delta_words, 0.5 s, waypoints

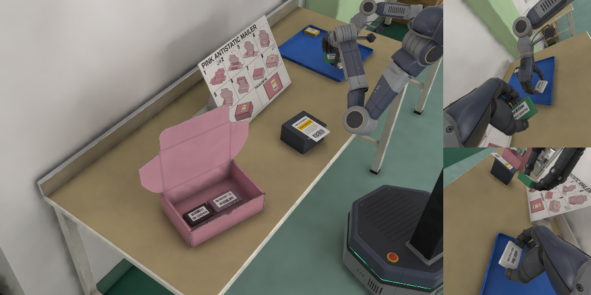R 504 1186 1750, -2 100 -1, -82 -2 -57, 55, tips 16 8 124, 21 78 126, 4 78 126, -12 71 122, -28 73 109. L 442 1069 1626, 1 98 21, -4 21 -98, 35, tips 15 -11 125, 21 -61 126, 4 -60 126, -12 -59 122, -27 -57 110. Base. Camera 1241, 0 69 72, 100 -1 0

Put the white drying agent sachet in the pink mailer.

R right 120 up 71 away 35 tipnear 1 cw 26 tipleft 5 close 14t501519499i500490499m500493499r500500500l500500500 L right 1 close 15t500478497i500510497m501505498r500503499l500500500 B500500500
